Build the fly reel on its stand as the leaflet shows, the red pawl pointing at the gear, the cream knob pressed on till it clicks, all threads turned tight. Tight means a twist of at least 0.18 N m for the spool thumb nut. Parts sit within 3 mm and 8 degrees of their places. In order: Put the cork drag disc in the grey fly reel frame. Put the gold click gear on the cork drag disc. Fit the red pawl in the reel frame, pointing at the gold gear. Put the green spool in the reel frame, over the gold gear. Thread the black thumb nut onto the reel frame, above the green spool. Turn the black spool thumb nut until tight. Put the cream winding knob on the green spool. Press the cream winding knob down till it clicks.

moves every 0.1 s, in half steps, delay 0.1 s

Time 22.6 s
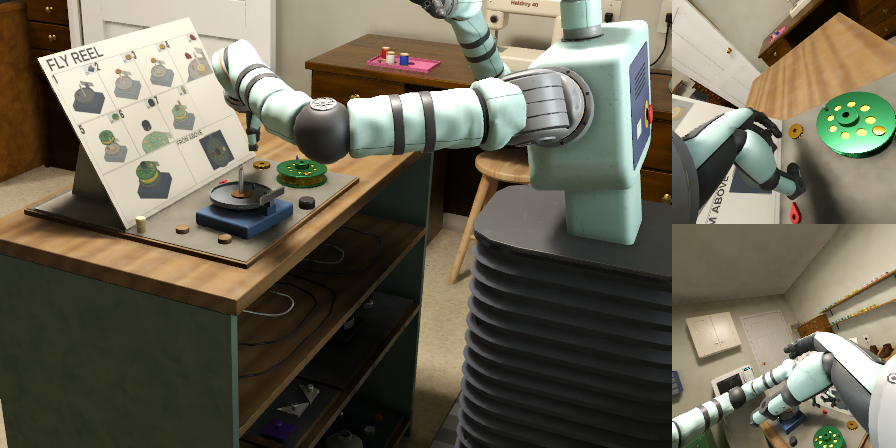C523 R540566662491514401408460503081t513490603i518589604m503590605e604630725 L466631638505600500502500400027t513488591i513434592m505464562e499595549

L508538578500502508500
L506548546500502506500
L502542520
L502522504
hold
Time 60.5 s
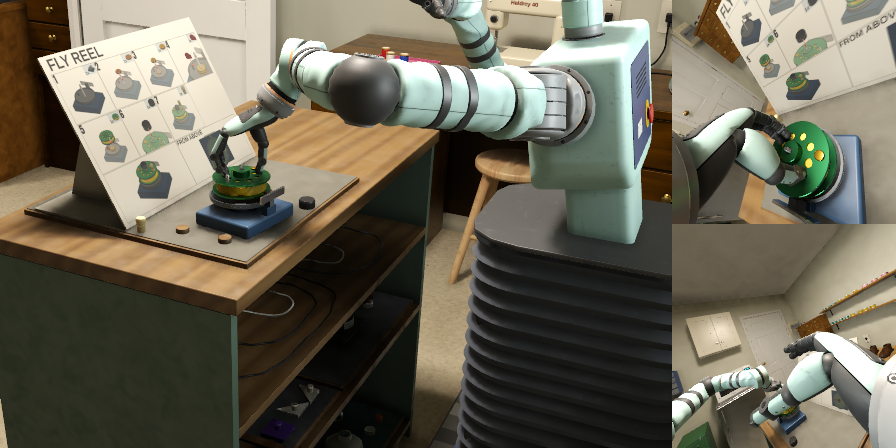C523 R540566662491514401408460503081t513490603i518589604m503590605e604630725 L464623587499600502598501521042t513489604i520435606m506434605e510571519

L514464508500504502500t500487499i500506499m499506499
L536464522500508502500t501480496i499509498m499509498
L558482534498510500500t500502500i500497500m500500501
L572506542498512498500
L576528546498512498500t499511502
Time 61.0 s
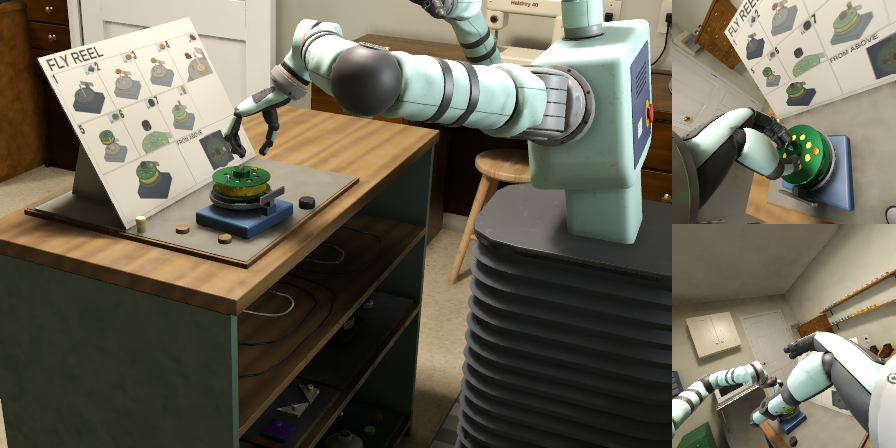C523 R540566662491514401408460503081t513490603i518589604m503590605e604630725 L471616591498600502599501516022t513475603i519442604m505439604e511568520

L574540546498514498500
L566554540500514498500
L552570530500512498500
L534572518500510498500
L518562508500508500500
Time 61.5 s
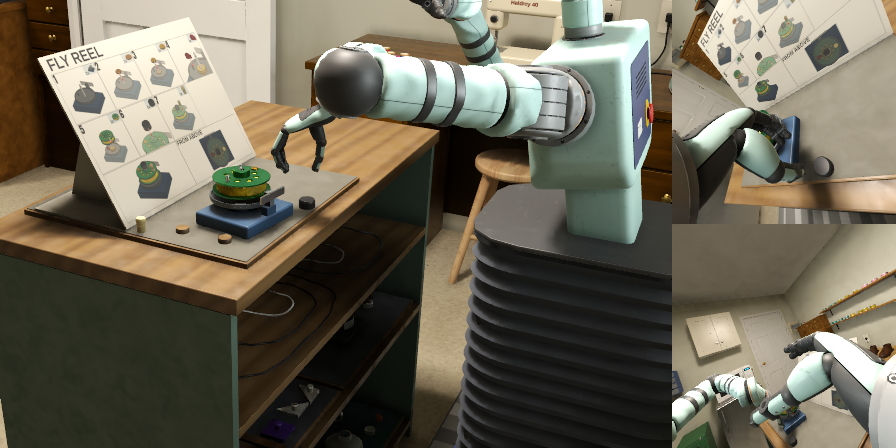C523 R540566662491514401408460503081t513490603i518589604m503590605e604630725 L489628602499600500600500504038t512486605i520435605m505435606e505572529

L508542502500504500500
L504520498
hold
hold
hold
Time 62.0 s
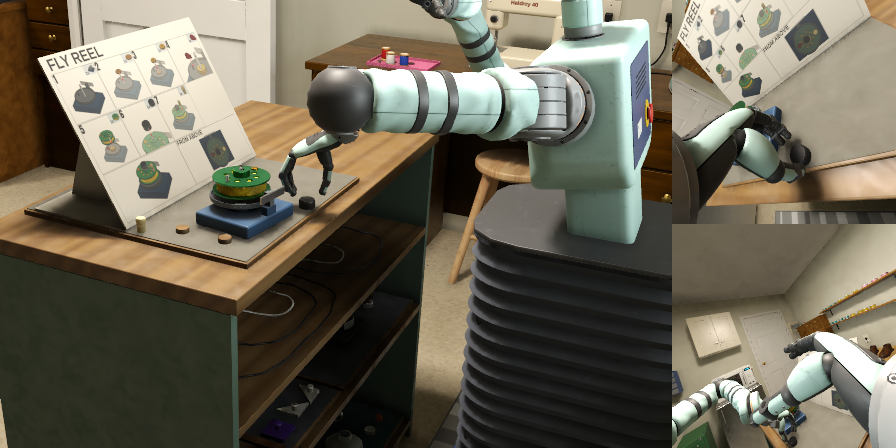C523 R540566662491514401408460503081t513490603i518589604m503590605e604630725 L491637603500600500600500501038t512486605i520435605m505435606e503578531

L500514500
L500526500
L500528500
L502520498
L502512498
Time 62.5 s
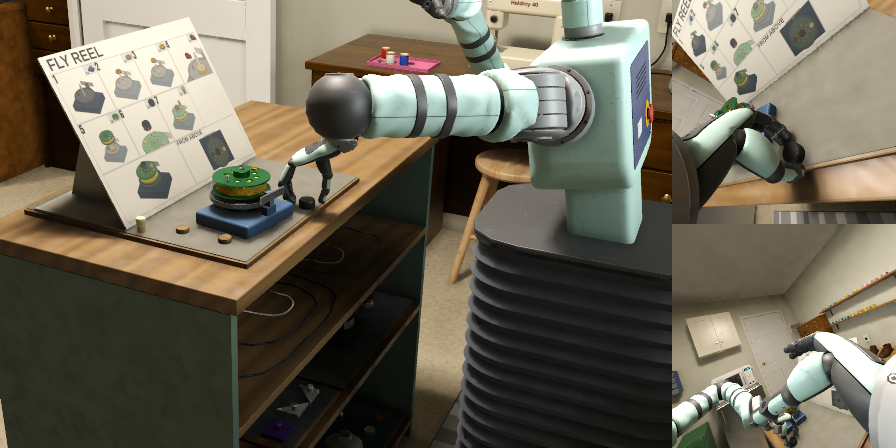C523 R540566662491514401408460503081t513490603i518589604m503590605e604630725 L491642603500600500600500501038t512486605i520435605m505435606e503581531

hold
hold
Lt500496500i500503500m500504500
Lt500494500i500505500m500506500
Lt500494500i500505500m500506500
Lt500495500i500505500m500506500
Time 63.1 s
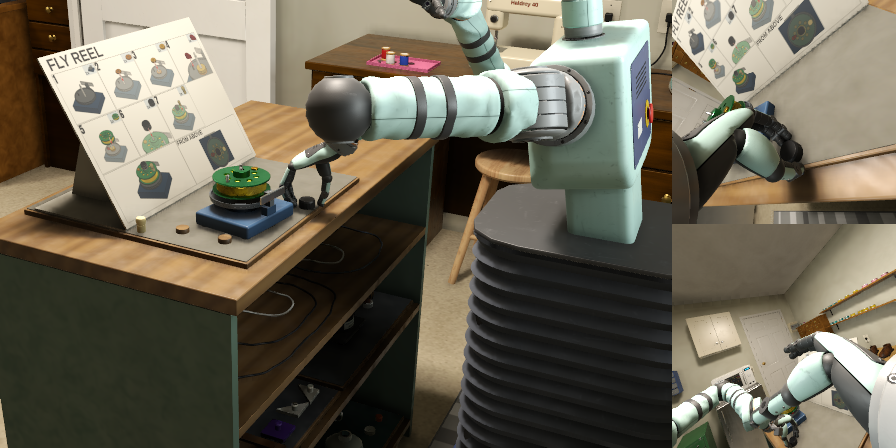C523 R540566662491514401408460503081t513490603i518589604m503590605e604630725 L491643603500600500600500501032t513483605i520438605m505439606e503581531

Lt500495500i500505500m500506500
Lt500498500i500505500m500504500
Li500501500m500502499
Lt501492498i500502499m500504498
Lt501485496i499505498m500507497
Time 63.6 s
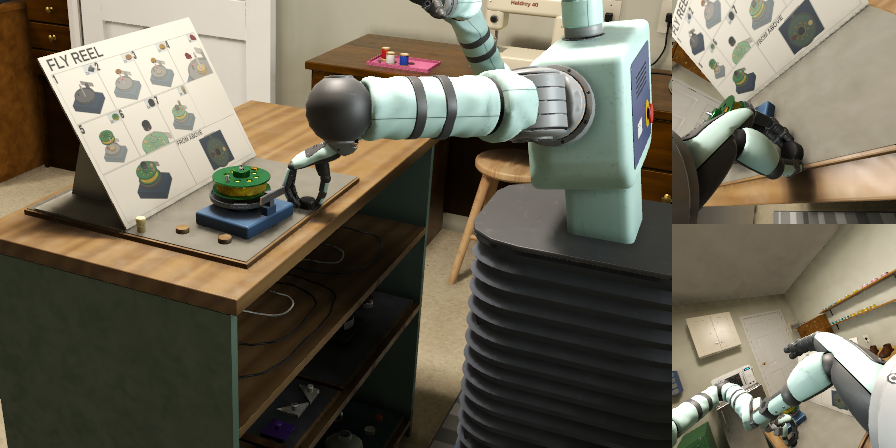C523 R540566662491514401408460503081t513490603i518589604m503590605e604630725 L491642603500600500600500501024t513480605i520443606m505444606e503581531

Lt501482495i499507498m499509497
hold
Li499508498
hold
hold
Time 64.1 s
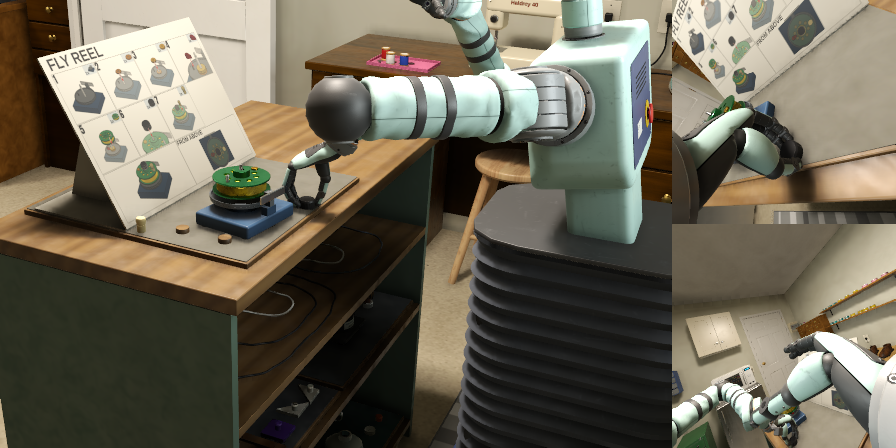C523 R540566662491514401408460503081t513490603i518589604m503590605e604630725 L491643603500600500600500501021t513478604i520444605m505444606e503581531

L502494500
L502484500500498500500
L502468498500488500500
L500452498500478500500
L494432494500464500500
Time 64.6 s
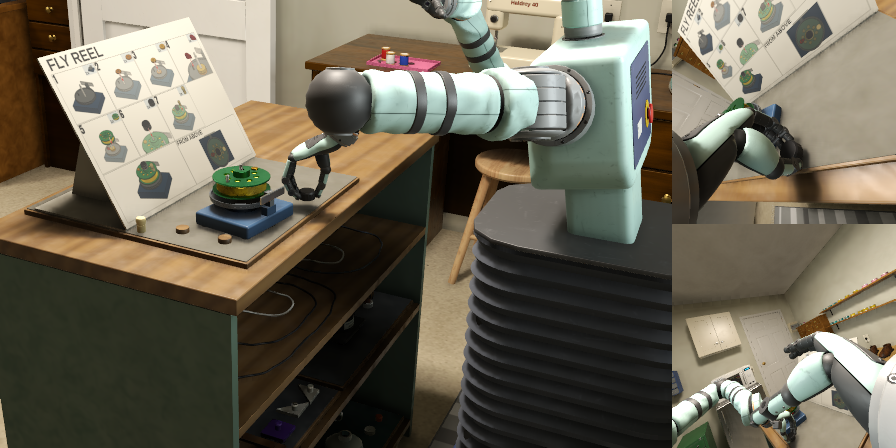C523 R540566662491514401408460503081t513490603i518589604m503590605e604630725 L491637603500600500600500507021t513478604i520444605m505444606e503579532

L484420488500452500500
L468428480498446500500
L452444470498444500500
L438460460500446500500
L428472454500448500500e510466504
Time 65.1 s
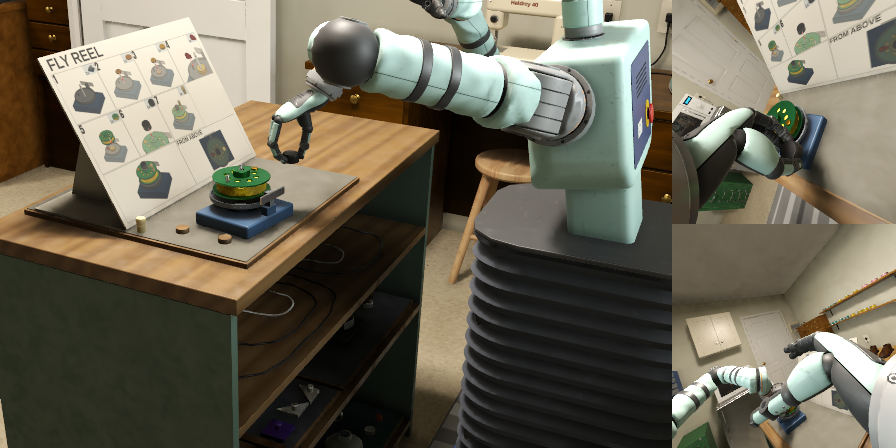C523 R540566662491514401408460503081t513490603i518589604m503590605e604630725 L482619598500600500586500551021t513478604i520444605m505444606e504564536

L424478452500450500500e510464508
L428482456500454502500e506470516
L450498468498466502500e502480518
L474512482498478502500e500484522
L490512492e500490514
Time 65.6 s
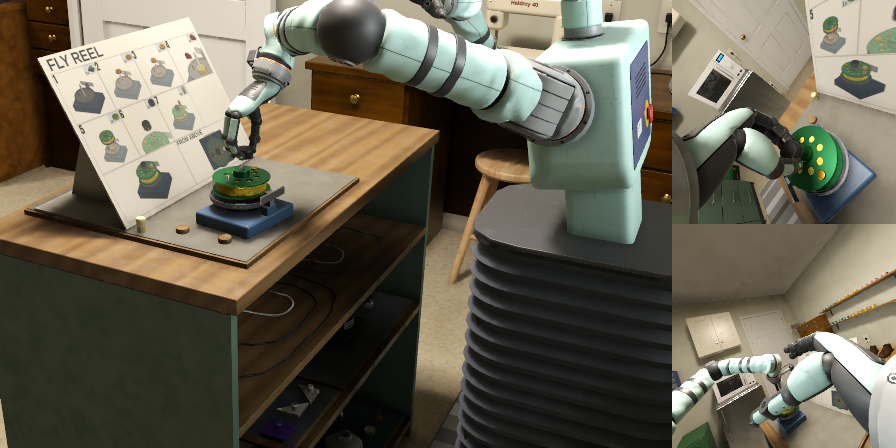C523 R540566662491514401408460503081t513490603i518589604m503590605e604630725 L464615587501600500559499581021t513478604i520444605m505444606e506556538

L498504498500498502500
hold
hold
L504506498
L504510500
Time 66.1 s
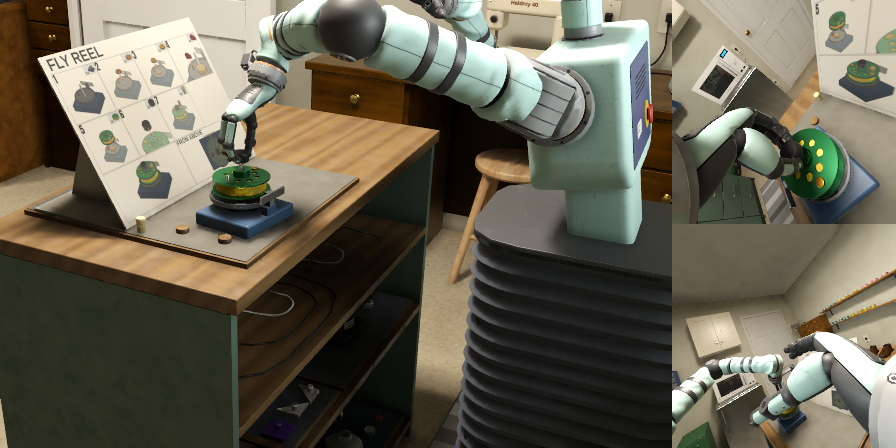C523 R540566662491514401408460503081t513490603i518589604m503590605e604630725 L463616587500600500557500582021t513478604i520444605m505444606e506555540

L502512500
L502512500
L502512498
L502510498
L502506498
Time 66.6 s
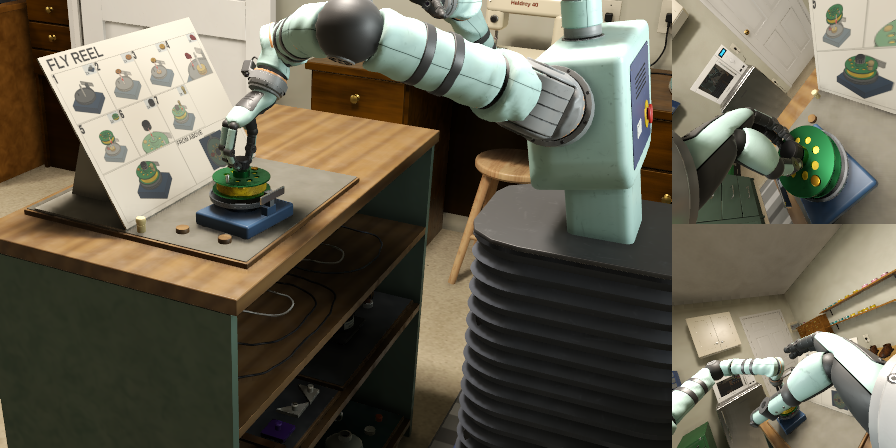C523 R540566662491514401408460503081t513490603i518589604m503590605e604630725 L463619587500600500557500582021t513478604i520444605m505444606e506556540

L502504500
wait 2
L502504500500502500500
L502504498500510500500
L502504498500548500500
L502504500500590500500t500483495m501509497
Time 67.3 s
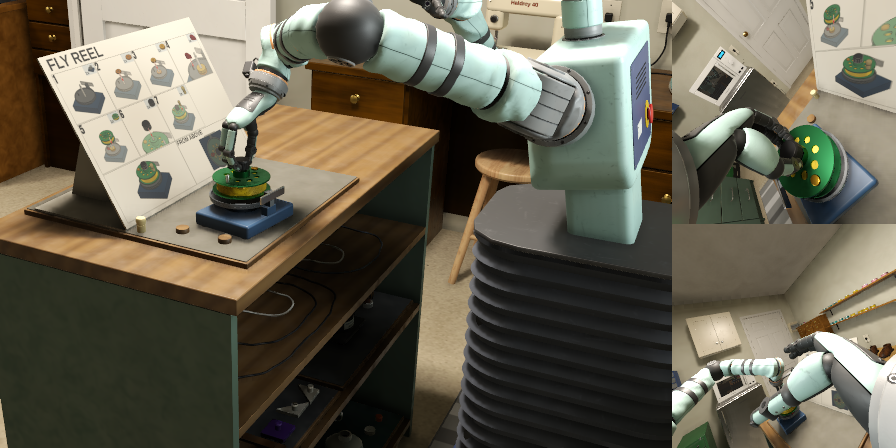C523 R540566662491514401408460503081t513490603i518589604m503590605e604630725 L463619587500600500560500580021t513478604i520444605m504445606e506557539

L502504498502608500500
L502504498502612500500
L502504500500612500500e544516422
L502504500500612500500
L502504500500612500500
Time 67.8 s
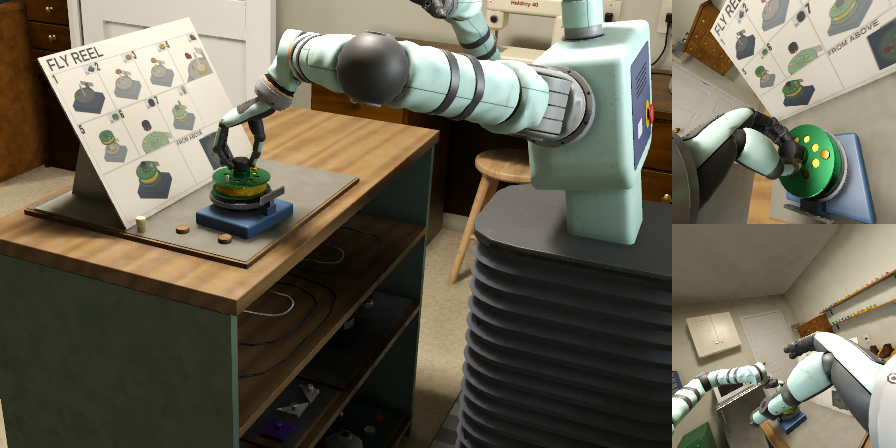C523 R540566662491514401408460503081t513490603i518589604m503590605e604631725 L463619587501600500600499499021t512478604i520444605m506444606e514564517

L504504500502612500500
L502504498502610500500
L502504498502608500500
L502502500502608500500
L502502500502610500500
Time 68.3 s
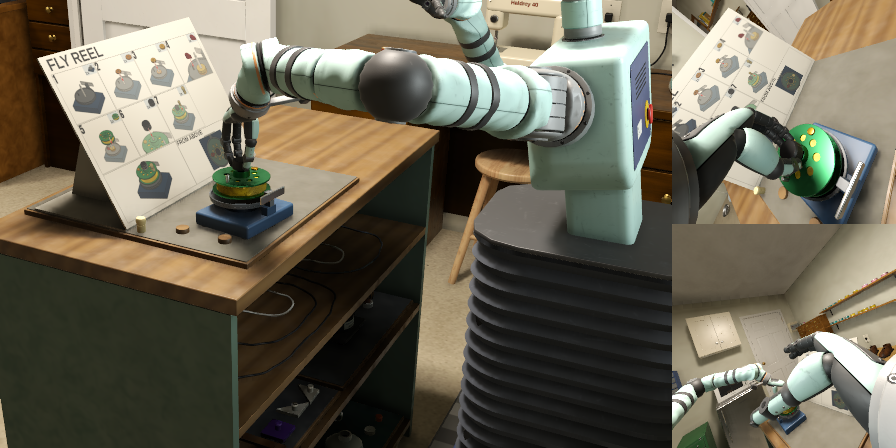C523 R540566662491514401408460503081t513490603i518589604m503590605e604631725 L463619586501600499550499413021t512478604i520444605m506444606e519568509

L502504500502612500500
L502502500502606500500e448526566
L502502500502570500500
hold
hold
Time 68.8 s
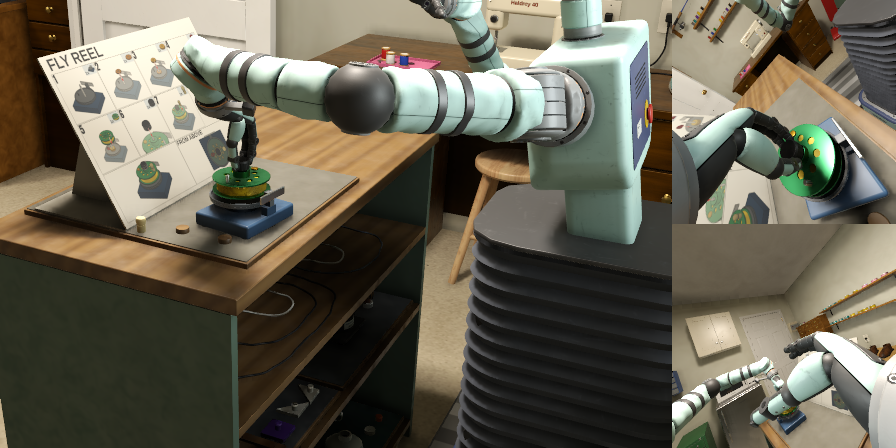C523 R540566662491514401408460503081t513490603i518589604m503590605e604630725 L463619587500600501462501407021t513478604i520444605m506444606e509575521

hold
Lt501487496i499507498m499508497
L502502500498492500500t500495499i499503499m500503499
L502502500498454500500t500501500i500499500m500499500
L502502498500414500500t500501500
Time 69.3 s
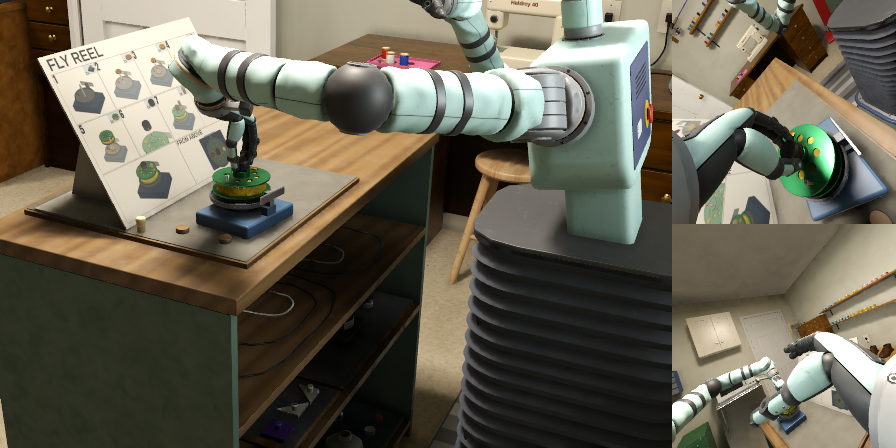C523 R540566662491514401408460503081t513490603i518589604m503590605e604630725 L463619587500600500463500407022t513478604i520444605m505444606e509575521

L502502498500398500500t500501500i500498500m500498500
L502502498500396502500t500502500i500498500m500498500
L502502500500394502500t501504500i500495500m500495500
L504502502502394500500m500495499
L504500502502394500500t500502500m500498499e502478506
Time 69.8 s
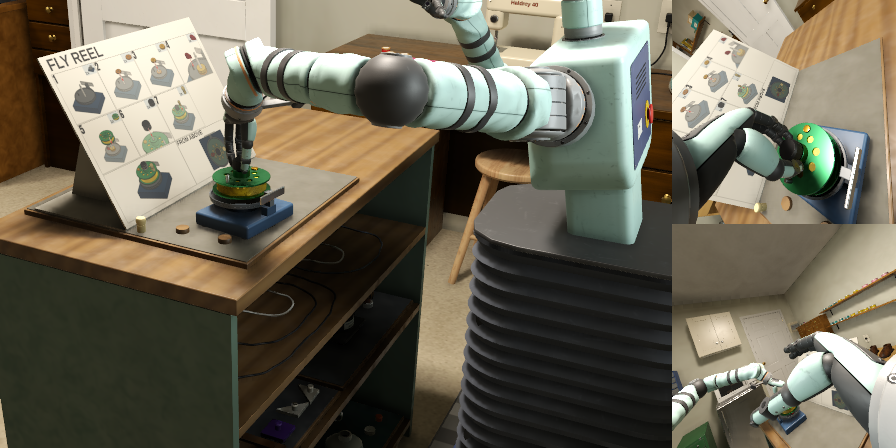C523 R540566662491514401408460503081t513490603i518589604m503590605e604630725 L463620586500600498550498414029t512482605i521440605m506440606e519568509

L502500500500394502500i499500500
L500500500500394502500
L500500502500394502500
L500500500498394502500
L500500500498392500500e456474586
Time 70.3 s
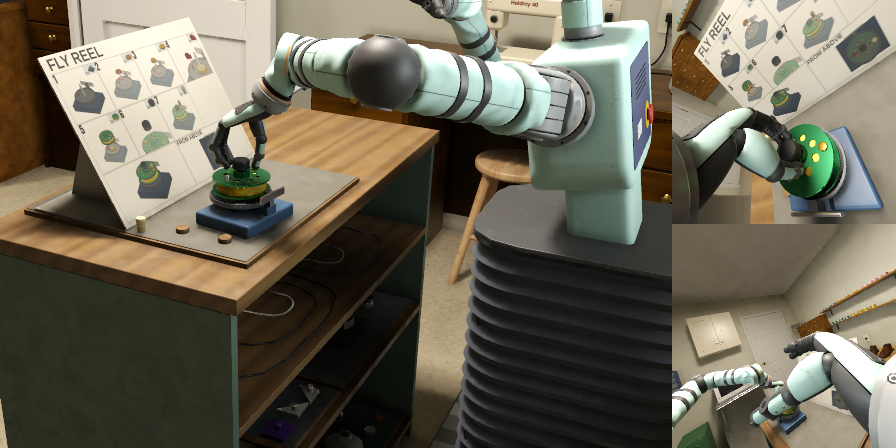C523 R540566662491514401408460503081t513490603i518589604m503590605e604630725 L464620587501600501600499495033t512484605i520438605m506438605e515564516

L502500500498392500500
L502500500496398500500
L502500500496416500500
L506502502498434498500e502434588
L506502500498442498500e522404606
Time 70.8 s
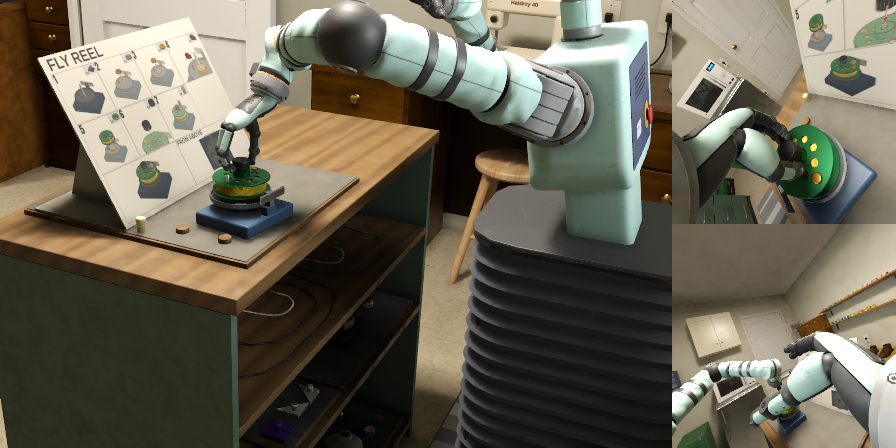C523 R540566662491514401408460503081t513490603i518589604m503590605e604630725 L463620587500600500563500578033t512484605i520438605m506438605e506557538

L500494498498450502500t500496500i500503500m500504500e528418600
L500496498500470502500t500495500i500504500m500505500
Lt500495500i500505500m500505500e506488524
L500504494500496500500t500496500i500502500m499500500
L500502496500512500500t500497499m499502499
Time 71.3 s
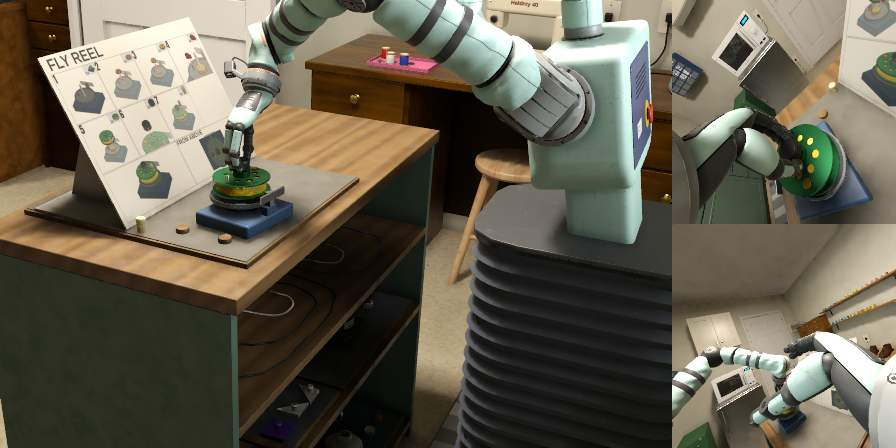C523 R540566662491514401408460503081t513490603i518589604m503590605e604631725 L464619587500600500532500595026t513479605i520441605m506441606e510542556

L502502498498556500500t501493498i500502499m500504498
L502502498500592500500m500503499
L502502496500608500500t500494499
L502502496500612500500t499494499i500502500m500503500
L502502498502610500500t499492498i500503500m500504499
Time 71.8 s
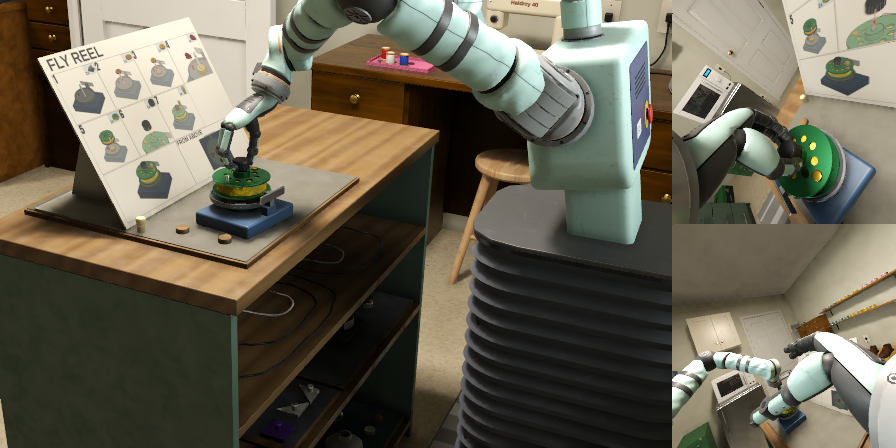C523 R540566662491514401408460503081t513490603i518589604m503590605e604631725 L463620587500600500579500562023t514478604i520442605m505442605e512544540

L502502498502610500500t499491498e530542398
L502502498500612500500t499490497i499504499m500505498
L502502498500610500500
L502502498502604500500t499489497i499506499m500506498
L500502498502598500500t498490498
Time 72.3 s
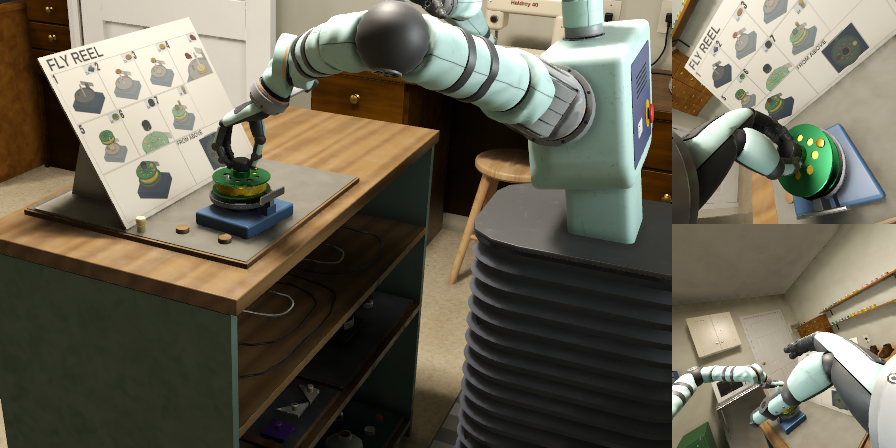C523 R540566662491514401408460503081t513490603i518589604m503590605e604630725 L464620587501600499593499463022t514477604i520442605m505442605e519555515

L498502498502598500500e498528488
L498500498502600500500
L500500498502604500500
L500502500502608498500
L500500500502602498500
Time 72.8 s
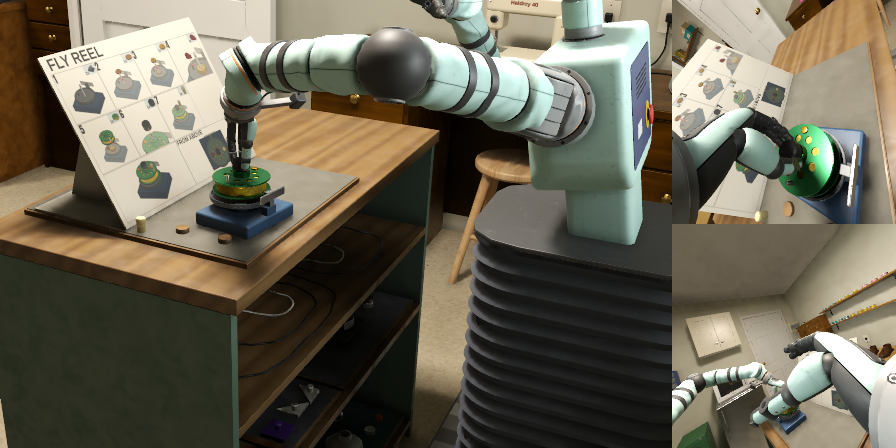C523 R540566662491514401408460503081t513490603i518589604m503590605e604630725 L464620586500600498524498403022t514478604i520443605m505443605e518563513

Re494496500 L500500502502594498500e450556550
L502500502502580500500e452584546
L500502500502546500500
Lt497488497i500504499
hold
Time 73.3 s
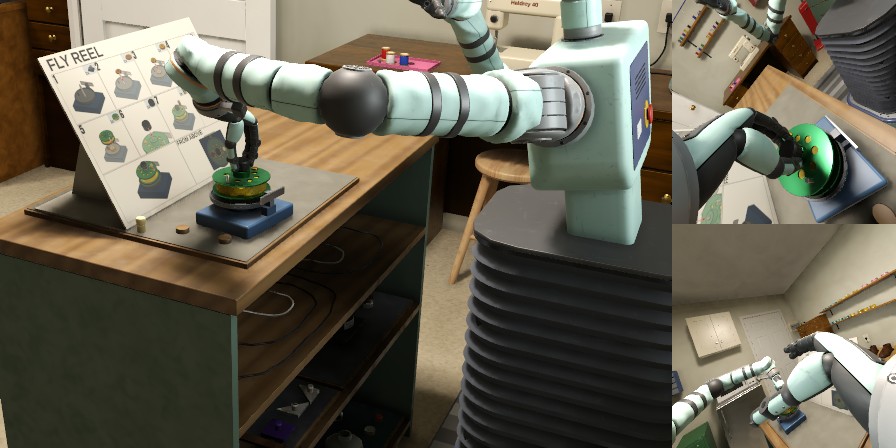C523 R540566662491514401408461503081t513490603i518589604m503590605e604631725 L463620586500600500451500413022t514478605i520443605m505443605e507576523

L502500500500500498500
hold
hold
L502500502500498500500t499492498i499504499m500504499
L502500502500490500500t500498500i500501500m500501500
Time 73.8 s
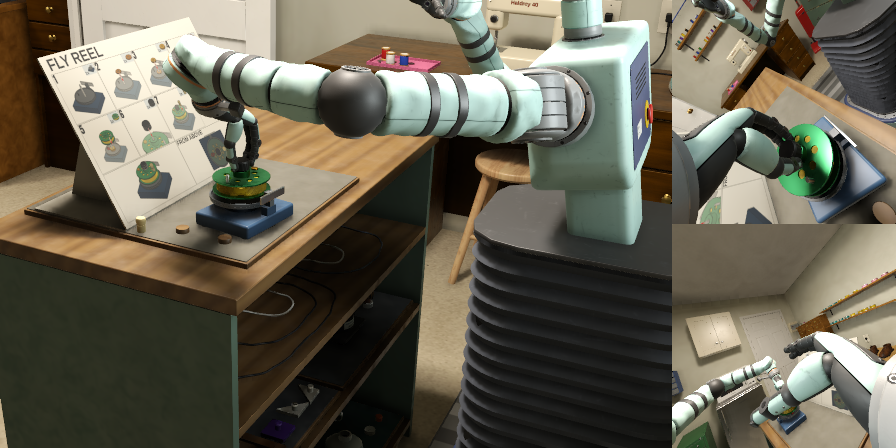C523 R540566662491514401408460503081t513490603i518589604m503590605e604631725 L463620586500600500450500413022t513477604i520443605m505442605e507577524

L502500502500452500500t500501500i500499500m500499500
L502502502500412500500t500501500i500498500m500499500
L502502500500394500500t500501500i500498500m500498500
L504500498502392500500t500502500i500497500m500497500
L504500500502390500500t500503500i500497500m500497500
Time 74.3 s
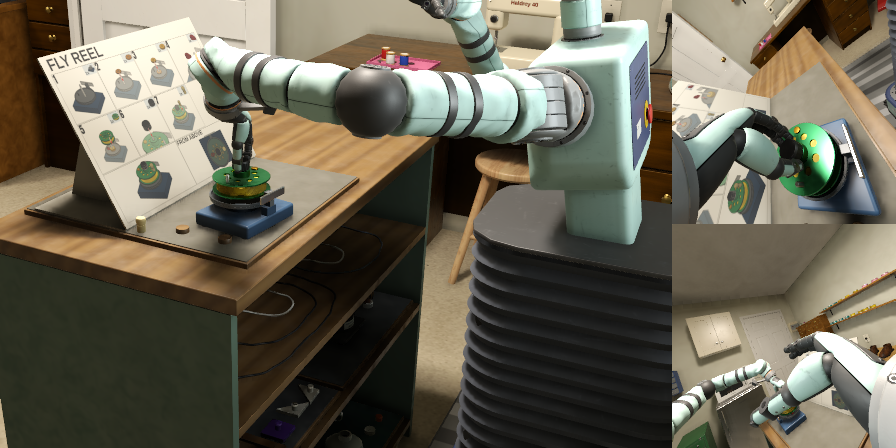C523 R540566662491514401408460503081t513490603i518589604m503590605e604631725 L463620586500600498503498400027t512480605i520441606m506441605e514573514

L504500502502390500500m500499500
L502502502500392500500
L502502500500390502500
L500500500500388502500
L500498500500390502500m500499500
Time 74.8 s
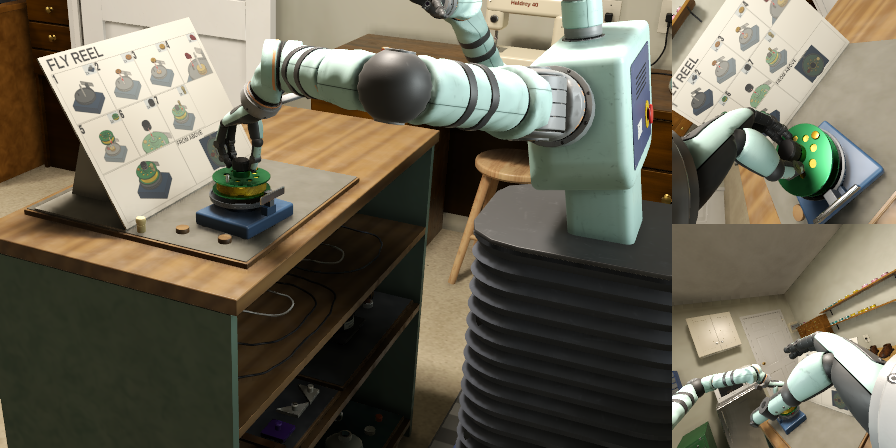C523 R540566662491514401408460503081t513490603i518589604m503590605e604631725 L464620586501600500588499452032t512483605i520438606m506439605e519567510

L500500500498390502500
L500502500498388502500e452476588
L500500500498390500500
L502498500496394500500
L502500500496414500500e480458590
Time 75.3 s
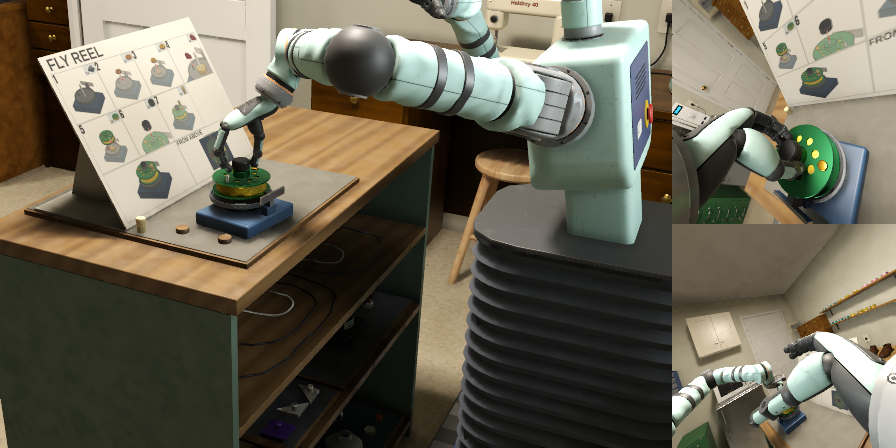C523 R540566662491514401408460503081t513490603i518589604m503590605e604631725 L463620587500600502586499551032t512483605i520438606m506438605e508563528

L504504502496434498500e502424592
L504502500498444498500e520402604
L502494498498448500500t500496500i500504500m500503500e530410604
L500494496500466502500t500494500i500506500m500505500e520452566
L500498496500486502500i500506500m500505500
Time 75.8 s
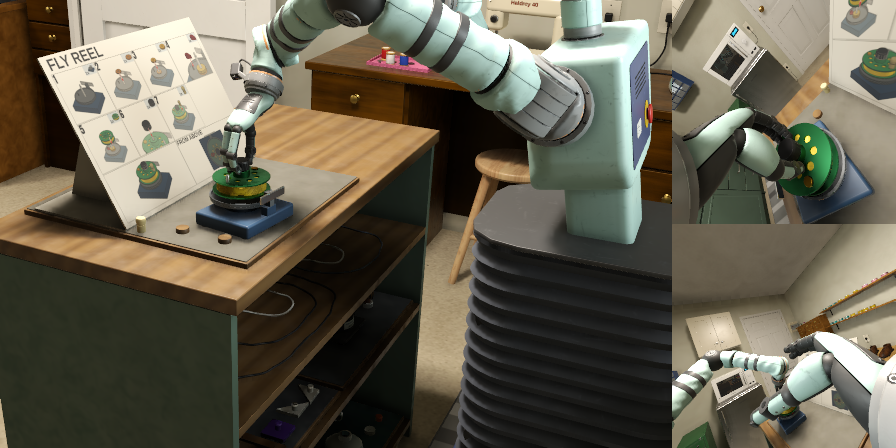C523 R540566662491514401408460503081t513490603i518589604m503590605e604631725 L464620587501600500537500593031t512482605i520439606m506438605e509544553

Lt500498499i499502499m500501499
L500502496498506500500t501495499i499503499m500502499
L502502498498546500500t501490497i499504499m500503499
L504502498500588500500t501487497i499504499m500504499
L502502496502606500500
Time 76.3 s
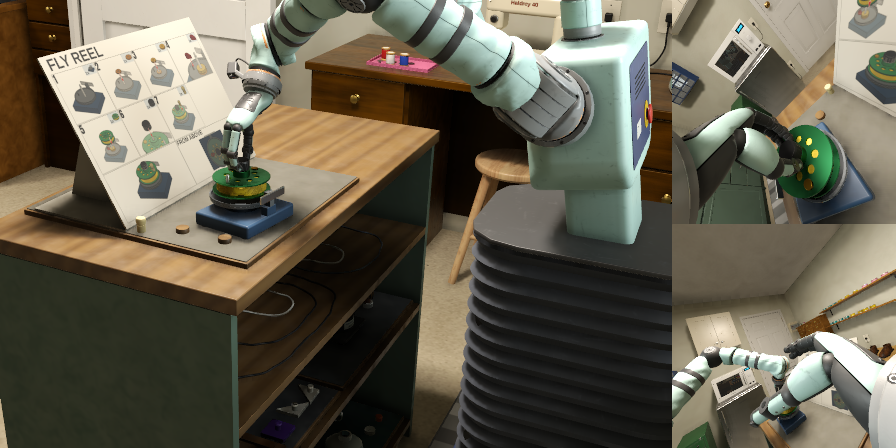C523 R540566662491514401408460503081t513490603i518589604m503590605e604631725 L463620587500600499545501589023t513478604i520443605m506442605e511542553

L502502496500610500500i499506498m500506498e516528392
L502502496500610500500i500506499
L500502498500612500500
L500502498502612500500
L502502498502610500500
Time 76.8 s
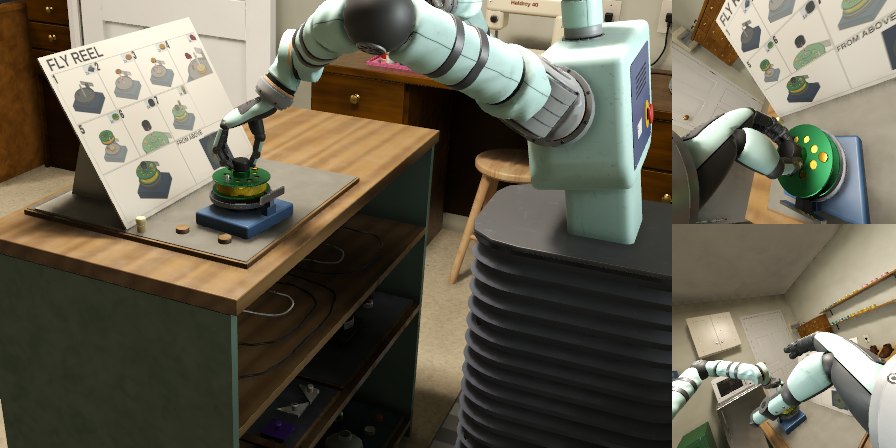C523 R540566662491514401408460503081t513490603i518589604m503590605e604631725 L464620587500600499600500508022t514477604i520443605m506442605e515551524

L502502498500606500500
L500502498500600500500
L500502498502598500500t499488497m499505499
L500502498502598500500e488530498
L500502498502602500500
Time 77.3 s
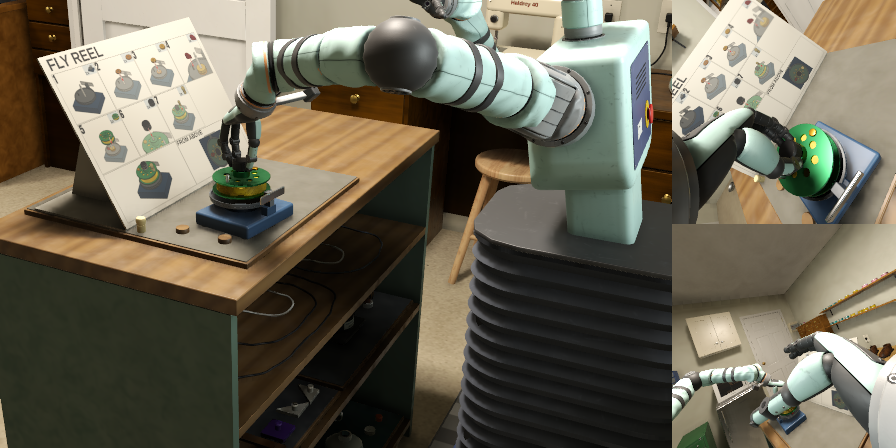C523 R540566662491514401408460503081t513490603i518589604m503590605e604631725 L464620586500600498562498422022t514477604i520443605m506442605e520559512

L500502500502608498500
L500500502502606498500
Re496496502 L502500502502596500500t498489497e450548552
L502500504502586500500e452576550
L502500502502554498500e468564536
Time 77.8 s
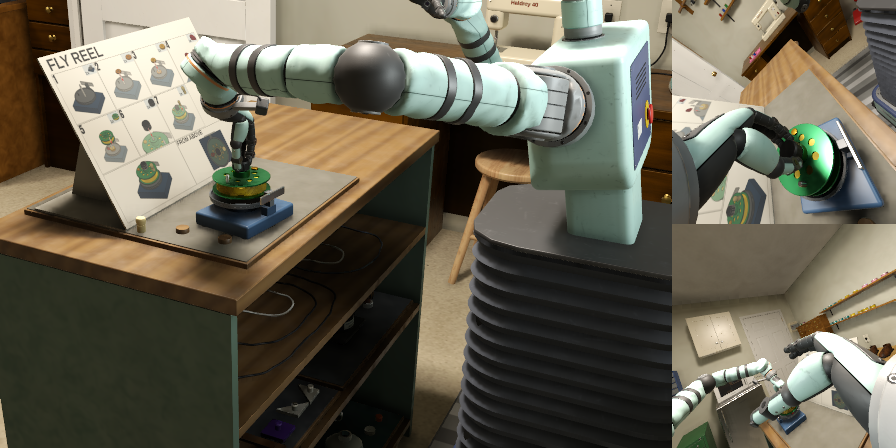C523 R540566662491514401408460503081t513490603i518589604m503590605e604631725 L463620586499600499472499404022t514477605i520443605m505442605e511569520

L502502500
L502500500500504500500
hold
Lt497488496
Lt498491498i499504499m500503499
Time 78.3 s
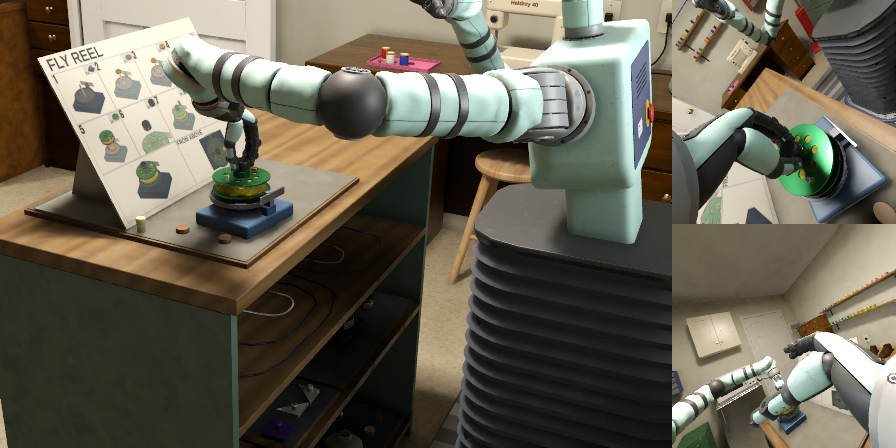C523 R540566662491514401408460503081t513490603i518589604m503590605e604630725 L463620586500600500450500413022t513477605i520443605m505442605e507577524

L502500502500498500500t499497499i500502499m500501499
L502500502500492500500t500501500i500499500m500499500
L502502502500458500500t500501500
L502502500500416500500t500502500i500498500m500498500
L504500498500394500500t500502500i500498500m500497500
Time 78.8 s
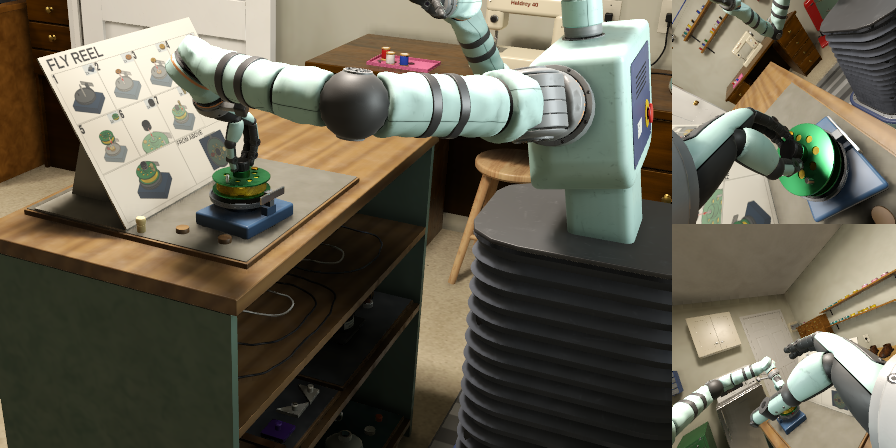C523 R540566662491514401408460503081t513490603i518589604m503590605e604630725 L463620587500600500463500407025t513479605i521442605m505441605e509577521

L506500498500390500500t501503500i500496500m500496500
L504500500500390502500t500503500m500498500
L502502502502392502500
L504502502502392500500i499500500
L502500502500390500500
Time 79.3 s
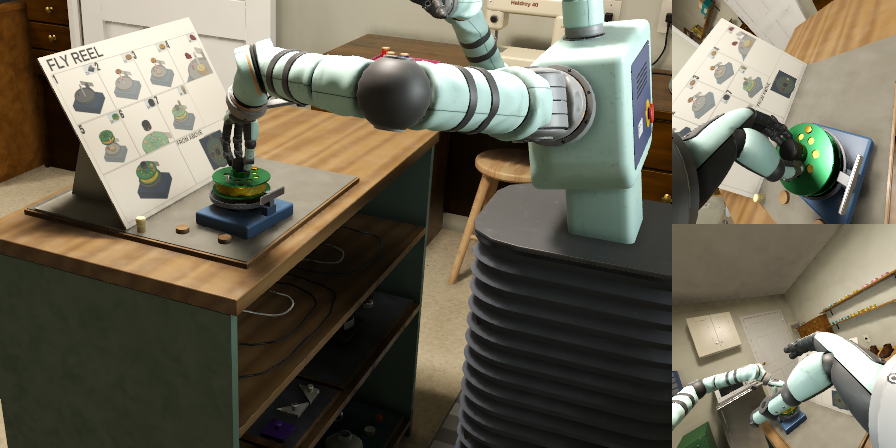C523 R540566662491514401408460503081t513490603i518589604m503590605e604630725 L463620586500600499559499419033t513483605i521437606m505438605e519569509

L500500500500390502500
L500500500500390502500e462488552
L500500500500388502500
L500500500498388500500m501500500
L500500500498390500500
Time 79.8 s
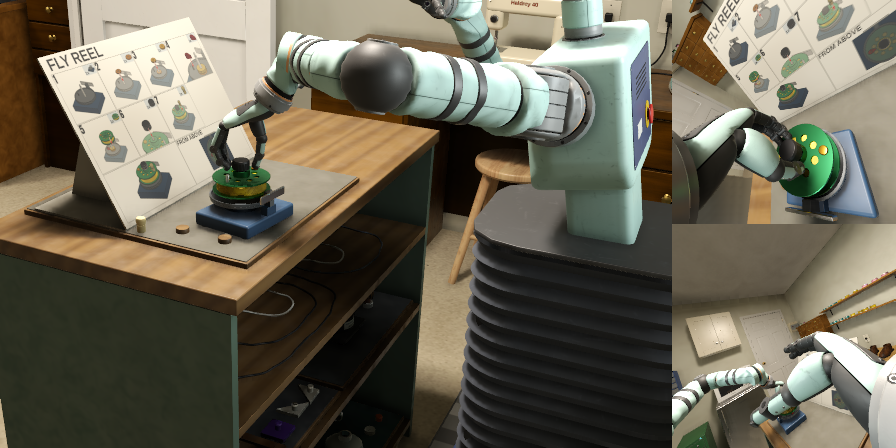C523 R540566662491514401408460503081t513490603i518589604m503590605e604631725 L464620587501600501600499510033t513483605i520438606m505438605e513566518

L502500500496394500500
L504500500496412500500e480454590
L504502502496432498500e502420592
L504502500498442498500e520398606
L502496498498448500500t500497500i500503500m500502500e530408604
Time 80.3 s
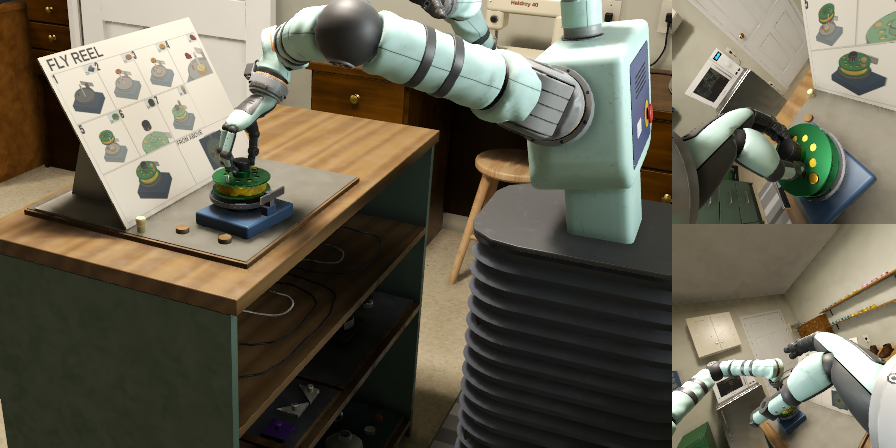C523 R540566662491514401408460503081t513490603i518589604m503590605e604630725 L464621587501600500556499583033t513483605i520438606m506438605e506554542

L500494496500464502500t500495500i500506500m500505500e522448570
L500498496500484502500t500495500
Lt500496500i500501500m500505500
L500502496498504500500t500498499i500503499m500501499
L502502498498540500500t500493498i499504499m499502499
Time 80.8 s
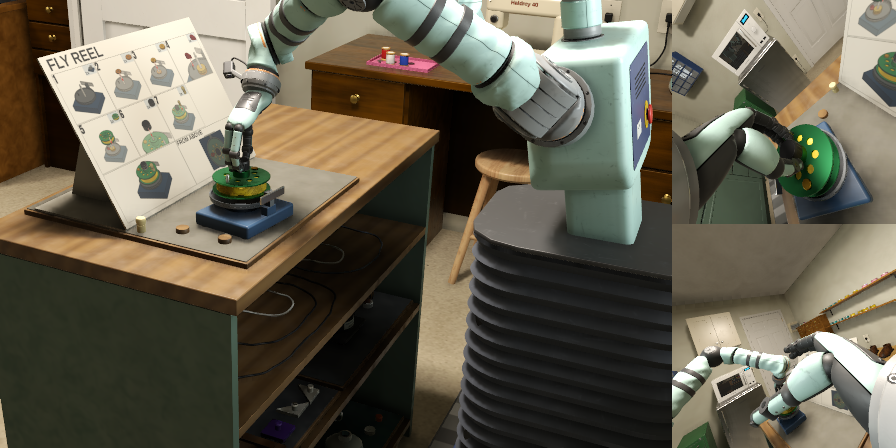C523 R540566662491514401408460503081t513490603i518589604m503590605e604631725 L463620587500600501531500595025t513479605i520441606m506442605e511542556

L502502498500584500500t500494498m500501499
L502502498502606500500t500493498
L502502496502610500500i500504499m500502499
L502502496500610500500t500492498m500503499e522536392
L502502498500610500500t500491498i500505499m500504499
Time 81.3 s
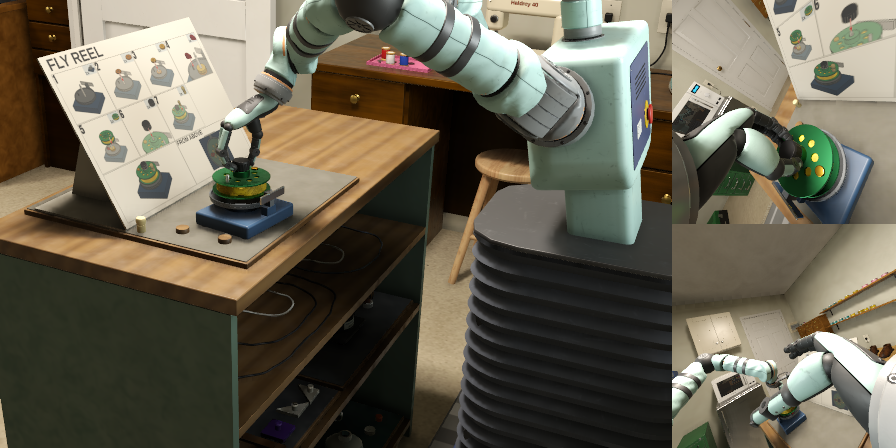C523 R540566662491514401408460503081t513490603i518589604m503590605e604631725 L464620587500600500587500550023t513478604i520443605m505442605e512546536

L502500498500610500500t499490498
L502500498502610500500t499489498i499506499m500505499
L502502498502606500500
L500502498502600500500i499507498
L500502500502598500500
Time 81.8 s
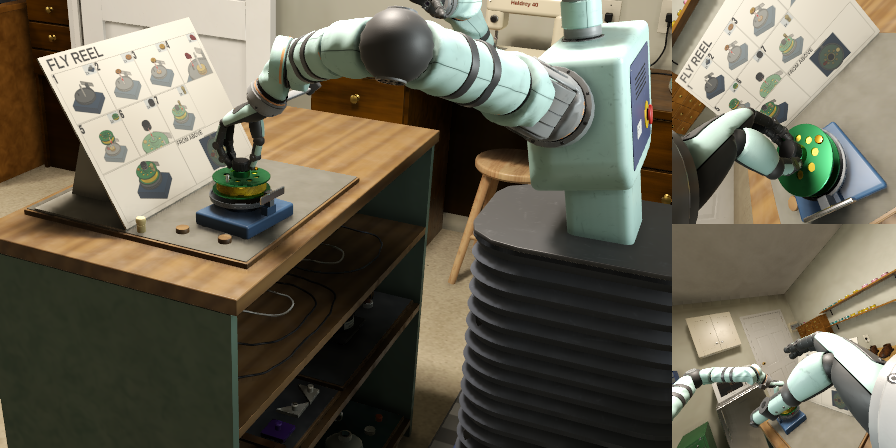C523 R540566662491514401408460503081t513490603i518589604m503590605e604631725 L464620587500600499587499451022t513477604i520443605m505442605e520557513

L500502498502598498500e484534500
L500500498502602498500
L500500500502608498500
L500500502502606500500
L502500502504596500500e450540552
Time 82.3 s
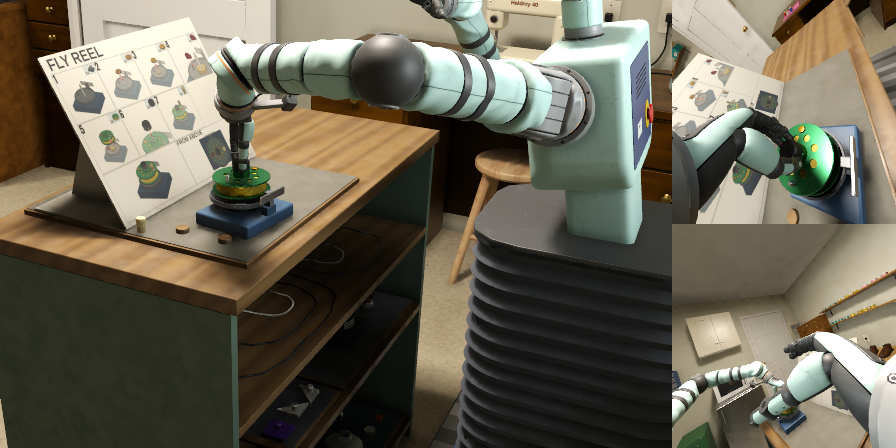C523 R540566662491514401408460503081t513490603i518589604m503590605e604631725 L464620586500600498510498401022t513477604i520443605m505442605e516565514

L502500504502586498500e450570554
L502500502500556498500e462570540
L502502500500522498500
hold
hold
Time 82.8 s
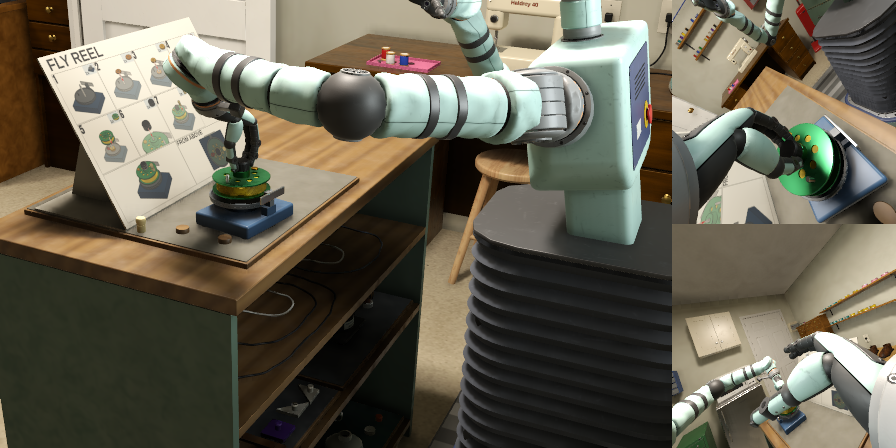C523 R540566662491514401408460503081t513490603i518589604m503590605e604631725 L463620586500600500450500413022t514477605i520443605m505443605e507577523

Lt498491497i499506499m500504499
Lt498493498i499505499m500503499
Lt499496499i499503500m500502500
L502500500500498500500t500499500i500501500m500501500
L502500500500480500500t500501500i500499500m500499500
L504502500500438500500t500501500i500499499m500498499
L504500500500406500500t500501500i500498500m500498500
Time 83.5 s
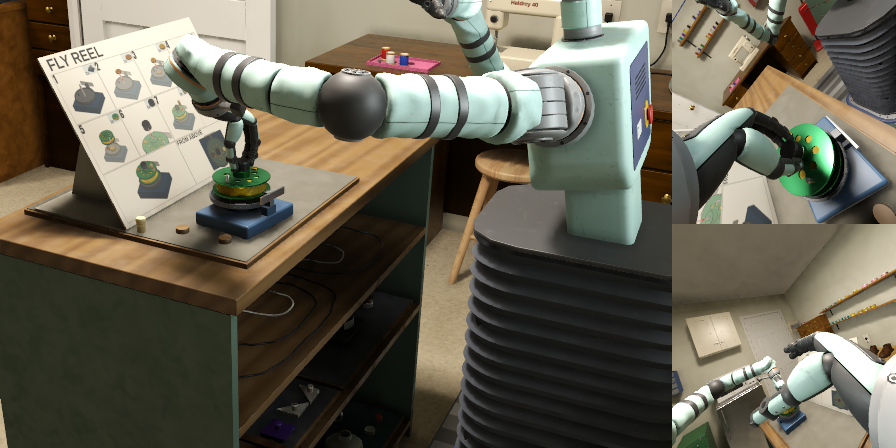C523 R540566662491514401408460503081t513490603i518589604m503590605e604631725 L463620587500600499456500410024t514479605i520442606m505442605e508577522

L504500498500394502500t500502500i500497500m500497500
L504500498500390502500t501503500i500497500
L502500500502390502500t500503500
L502500502502392500500
L504502502502392500500e502476506
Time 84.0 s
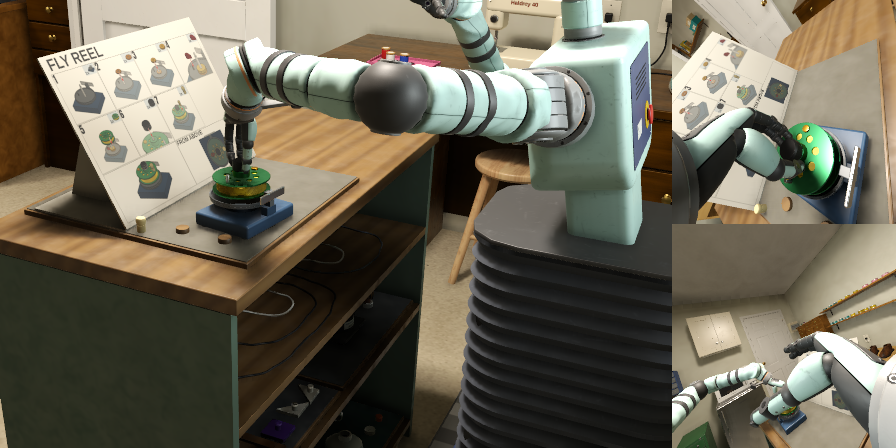C523 R540566662491514401408460503081t513490603i518589604m503590605e604631725 L463620586500600499549499413031t514482605i520439605m505439605e519570509

L502500502500390502500t499500500
L500498502500388502500t499500500
L500500500500388502500m500499500
L500500500498390502500
L500502500498390500500
